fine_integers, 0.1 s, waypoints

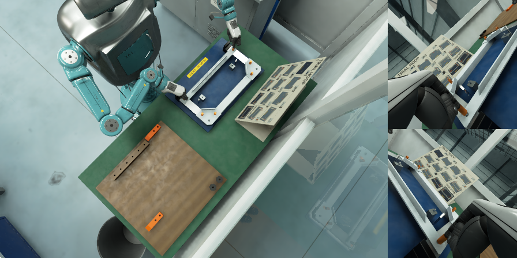R 432 9 87, 29 11 -95, 90 31 31, 0, tips 21 44 80, 17 49 125, 6 44 75. L 436 415 88, 29 -11 -95, -89 33 -31, 0, tips 21 -44 80, 17 -48 125, 6 -43 75. Base. Camera 757 -278 1201, -15 17 -97, 75 66 0
43198,911,8655,16992,23992,3899,0,2077,4414,8016,1696,4903,12492,619,4358,7459,43567,41523,8780,-16794,24129,-3803,0,2102,-4404,8040,1706,-4849,12475,616,-4332,7462,0,0,0

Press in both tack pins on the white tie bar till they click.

43144,861,7698,17031,24187,3548,0,2073,4396,7980,1734,4799,12420,601,4351,7490,43403,41827,7875,-16768,24314,-3578,0,2086,-4466,8056,1664,-4894,12488,614,-4331,7452,-10,-61,-7
